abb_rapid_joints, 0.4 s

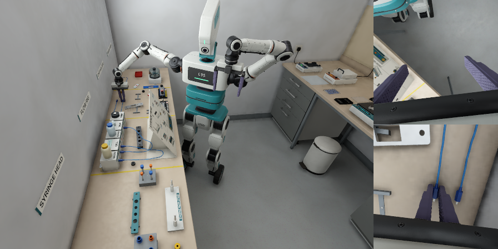R joints 51 109 -90 81 111 -56 113, 185 -700 12, 0 0 -100, 53 -85 0, 13. L joints -12 138 52 109 -35 98 -129, 306 213 409, 0 0 -100, 0 100 0, 128. Torso joints 402. Base. Camera 1316 442 985, -70 -33 -63, -43 90 2
T_ROB_R: MoveAbsJ [50.9,109.4,-89.6,81.2,111.0,-56.4,113.4], vmax, fine, tool0;
T_ROB_R: g_MoveTo 13.0;
T_ROB_L: MoveAbsJ [-12.0,138.2,52.3,108.5,-34.6,97.8,-128.8], vmax, fine, tool0;
T_ROB_L: g_MoveTo 128.0;
Set_torso [402.3];
Set_base [0.0,0.0,0.0];

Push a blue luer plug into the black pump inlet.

T_ROB_R: MoveAbsJ [51.3,113.3,-84.0,83.7,109.8,-62.5,114.4], vmax, fine, tool0;
T_ROB_R: g_MoveTo 0.0;
T_ROB_L: MoveAbsJ [-12.0,138.3,52.3,108.4,-34.6,98.0,-128.9], vmax, fine, tool0;
Set_torso [401.4];
Set_base [-0.1,0.0,0.0];
